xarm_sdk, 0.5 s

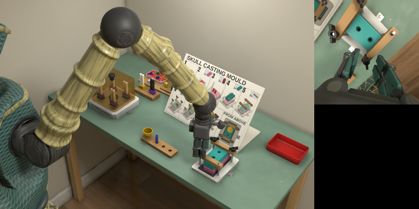R 464 -642 101, 0 -1 -100, -98 -22 0, 46. Base. Camera -669 -1052 1230, 70 38 -60, 47 -88 0
arm.set_servo_cartesian([463.5, -641.7, 101.0, -180.0, -0.3, -77.3])
arm.set_gripper_position(348)
base.move(0.0, 0.0, 0.0)

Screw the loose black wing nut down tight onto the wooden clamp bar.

arm.set_servo_cartesian([464.3, -641.2, 101.0, -179.9, -0.3, -54.4])
arm.set_gripper_position(45)
